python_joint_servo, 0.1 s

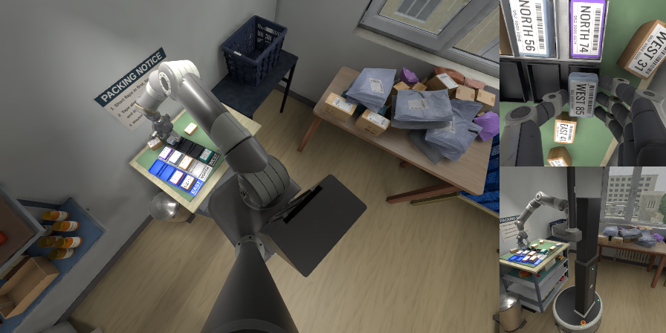R joints 3 73 24 68 -49 54 -7, 715 122 76, 0 -2 -100, 92 38 -1, 44, tips 0 -35 176, 30 33 178, 0 32 178, -30 32 178. Torso joints 918. Base. Camera -18 120 984, 27 -24 -93, -66 -75 0
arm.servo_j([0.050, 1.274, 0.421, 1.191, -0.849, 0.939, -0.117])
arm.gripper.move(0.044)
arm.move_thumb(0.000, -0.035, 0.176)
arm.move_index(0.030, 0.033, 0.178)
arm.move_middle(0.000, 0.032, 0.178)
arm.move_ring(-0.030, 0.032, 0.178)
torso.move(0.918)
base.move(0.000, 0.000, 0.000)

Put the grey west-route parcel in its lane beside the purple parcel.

arm.servo_j([0.045, 1.301, 0.415, 1.171, -0.849, 0.925, -0.116])
arm.gripper.move(0.029)
arm.move_thumb(0.000, -0.031, 0.175)
arm.move_index(0.030, 0.031, 0.177)
arm.move_middle(0.000, 0.030, 0.177)
arm.move_ring(-0.030, 0.031, 0.177)
